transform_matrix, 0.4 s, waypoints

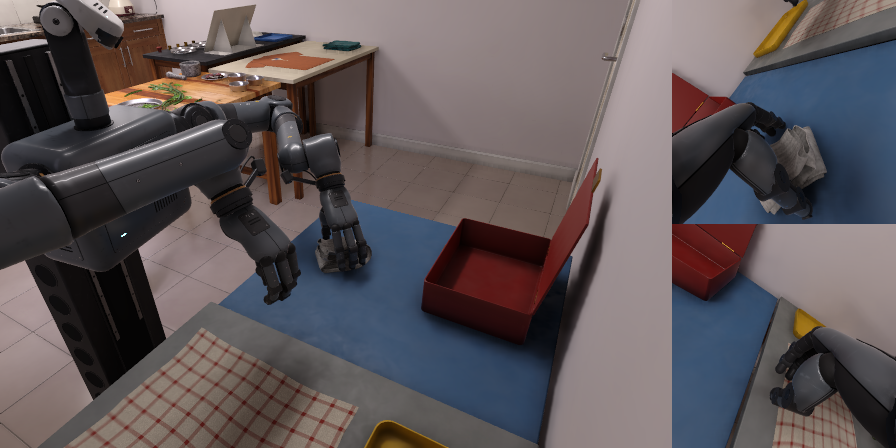R 471 -102 136, 0 0 -100, 94 -35 0, 21, tips 17 28 123, 25 65 125, 6 65 124, -14 65 121. L 474 161 28, 2 -1 -100, -70 71 -2, 96, tips 17 13 122, 29 -106 123, 6 -107 124, -18 -107 121. Base. Camera 768 -577 589, -31 79 -53, 93 36 -2
right matrix: 0.348 0.937 -0.003 0.471 0.937 -0.348 0.000 -0.102 -0.001 -0.003 -1.000 0.136; gripper: 0.021; thumb: 0.017 0.028 0.123; index: 0.025 0.065 0.125; middle: 0.006 0.065 0.124; ring: -0.014 0.065 0.121
left matrix: -0.714 -0.700 0.016 0.474 -0.700 0.714 -0.013 0.161 -0.002 -0.021 -1.000 0.028; gripper: 0.096; thumb: 0.017 0.013 0.122; index: 0.029 -0.106 0.123; middle: 0.006 -0.107 0.124; ring: -0.018 -0.107 0.121
base: 0.000 0.000 0.000

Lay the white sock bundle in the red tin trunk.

right index: 0.025 0.066 0.125
left matrix: -0.714 -0.700 0.018 0.474 -0.700 0.714 -0.013 0.161 -0.004 -0.021 -1.000 0.014; thumb: 0.017 0.014 0.121
